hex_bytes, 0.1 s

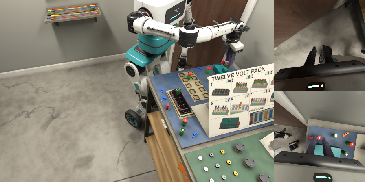R 579 729 911, 27 96 7, 26 0 -97, 27. L 422 1303 1338, 0 100 0, -13 0 -99, 30. Base. Camera 1672, 0 74 67, 100 0 0

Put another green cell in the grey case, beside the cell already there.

7E87FE8558017E4803C9D800800800800800800C4C800800800
